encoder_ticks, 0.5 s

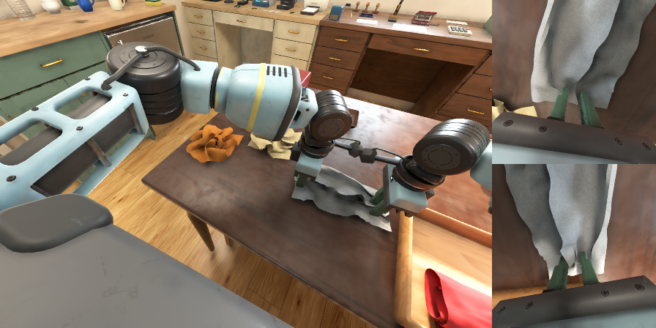R joints 128 36 -102 98 91 -79 -29, 543 -168 13, 2 1 -100, 100 2 2, 22. L joints 128 12 -103 83 94 -78 -18, 547 17 14, 3 0 -100, -100 -2 -3, 22. Torso joints 288. Base. Head 25 50. Camera 218 33 424, 58 27 -77, 42 -91 0
3503,2454,890,3162,3079,1148,1713,22,3510,2183,878,2997,3117,1160,1845,22,288,0,0,2048,2332,2617

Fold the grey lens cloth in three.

3496,2450,890,3147,3076,1154,1703,11,3503,2181,877,2983,3117,1162,1833,10,288,0,0,2048,2332,2617
